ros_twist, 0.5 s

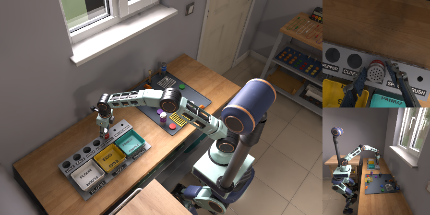R 631 328 90, 12 7 -99, 46 -89 -1, 53. Base. Camera -187 792 1364, 42 -50 -76, -74 -67 4

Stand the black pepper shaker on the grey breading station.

twist: {linear: {x: -0.008, y: -0.051, z: 0.134}, angular: {x: 0.00, y: 0.00, z: -0.02}}
gripper: {position: 0.053}
cmd_vel: {linear: {x: 0.000, y: 0.000}, angular: {z: 0.000}}
